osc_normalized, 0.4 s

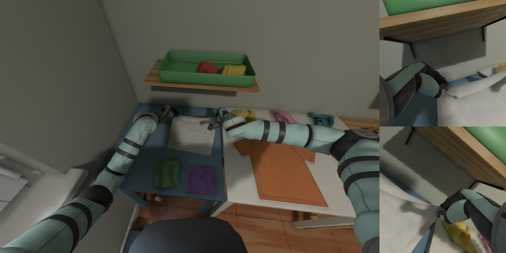R 587 -166 897, 40 12 -91, 91 -20 37, 0, tips 13 38 103, 17 46 105, 3 44 104. L 623 32 897, 26 -61 -75, -94 1 -34, 0, tips 13 -39 102, 16 -46 105, 3 -45 104. Base. Head -3 41. Camera 149 -5 1354, 65 -4 -76, -5 -100 1

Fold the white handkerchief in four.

[0.199, -0.037, -0.178, -0.004, -0.038, 0.000, 1.00, 0.000, 0.000, 0.000, 0.000, 0.000, 0.000, 0.000, 0.000, 0.000, 0.202, -0.037, -0.173, 0.034, -0.040, 0.015, 1.00, 0.000, 0.000, 0.000, 0.000, 0.000, 0.000, 0.000, 0.000, 0.000, 0.000, 0.000, 0.000, 0.000, 0.000]
